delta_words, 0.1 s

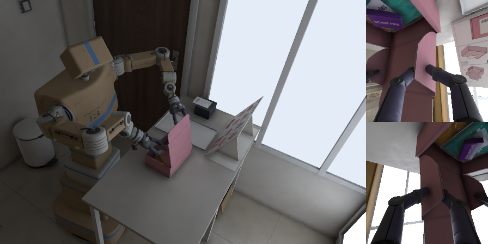R 11 1117 1020, 79 61 2, -3 1 100, 0, tips 0 -3 143, 0 10 146. L 119 1118 1208, 41 52 -75, 88 -1 48, 0, tips 0 5 143, 0 -9 147. Base. Camera 1297, 7 66 74, 100 -10 0

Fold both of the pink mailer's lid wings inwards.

R left 16 down 22 away 17 ccw 1 tipleft 1t500526483i500458468 L left 25 down 22 away 4 cw 2 tipleft 1 open 1t500473482i500544464 B500500500
